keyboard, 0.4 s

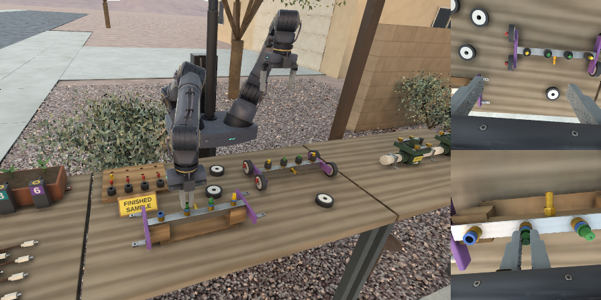R -87 524 618, 0 100 0, 93 0 36, 11. L 208 234 964, 0 100 0, 94 0 35, 110. Base. Camera 641, 3 47 88, 100 -6 0

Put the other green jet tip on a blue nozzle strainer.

R> z11
